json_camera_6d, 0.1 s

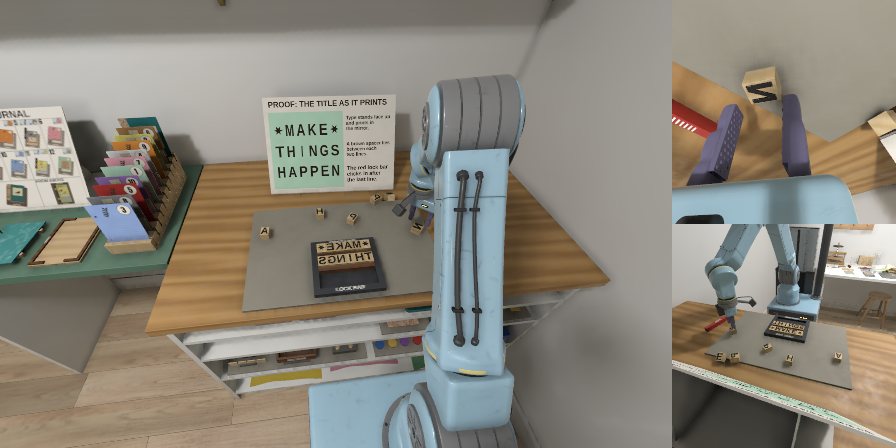R 221 -22 793, 0 69 73, -84 -39 37, 37. Camera 620, 0 -69 -72
{"arm": {"position": [0.221, -0.022, 0.793], "rotation": [-0.543, 0.610, -0.577, -0.840, -0.394, 0.374], "gripper": 0.037}}

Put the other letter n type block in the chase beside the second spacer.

{"arm": {"position": [0.221, -0.020, 0.795], "rotation": [-0.545, 0.610, -0.575, -0.839, -0.396, 0.374], "gripper": 0.037}}
